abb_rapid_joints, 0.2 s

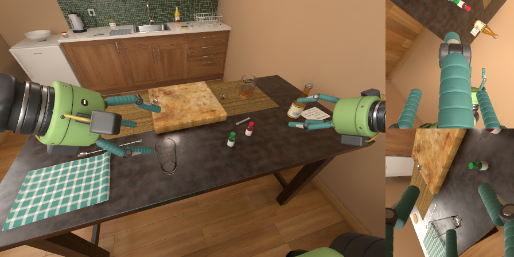R joints 114 122 -90 133 -83 58 41, 384 -416 318, 80 20 -57, -21 -80 -57, 71. L joints 79 41 -42 133 -87 78 -12, 375 6 389, 28 -72 -64, 90 -5 44, 78. Torso joints 834. Camera 129 -23 607, 69 -20 -69, -27 -96 0
T_ROB_R: MoveAbsJ [113.9,122.0,-90.3,132.7,-83.1,58.0,41.0], vmax, fine, tool0;
T_ROB_R: g_MoveTo 71.2;
T_ROB_L: MoveAbsJ [79.0,40.6,-42.4,133.1,-87.3,78.2,-12.3], vmax, fine, tool0;
T_ROB_L: g_MoveTo 78.1;
Set_torso [834.1];

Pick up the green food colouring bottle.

T_ROB_R: MoveAbsJ [113.6,117.5,-96.1,129.2,-84.2,54.1,45.4], vmax, fine, tool0;
T_ROB_R: g_MoveTo 67.9;
T_ROB_L: MoveAbsJ [81.1,37.1,-46.1,130.7,-90.0,80.8,-20.9], vmax, fine, tool0;
Set_torso [832.9];
